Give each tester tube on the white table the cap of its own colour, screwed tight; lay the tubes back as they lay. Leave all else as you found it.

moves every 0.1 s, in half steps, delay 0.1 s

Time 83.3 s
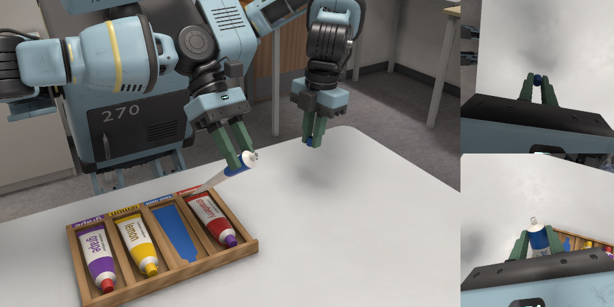C531 R504600408541575448440479423036e409554410 L539615452488599495564504424016e563543526

R534480531471478489500 L486392473491490529500e498494513
R533482533471480489500 L484392467490490531500e496492501
R533486533473480488500 L481396458490490531500e494492489
R530490532473478488500 L478410442490488531500
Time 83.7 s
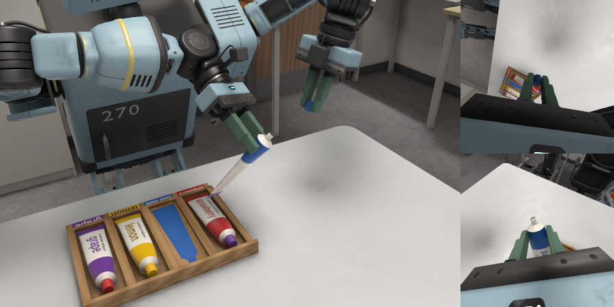C531 R511596415556558441450467420036e412552413 L536592445468594486568513428016e563542530

R528490531473478488500 L473428429488488534500
R525492529475480490500 L464464428491490529500e501514453
R522494526478484493500 L461500437492492520500e506524456
R514496516485490495500 L467524459495494510500
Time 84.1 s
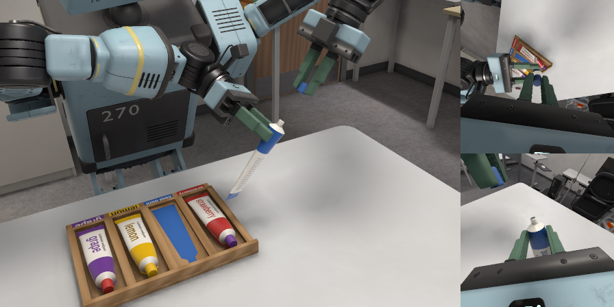C531 R517594421569542441459455421036e416552415 L530580431450584477570523432016e561542521

R505496507 L476528481
R499498503497498499500 L485520495
L493512498
hold
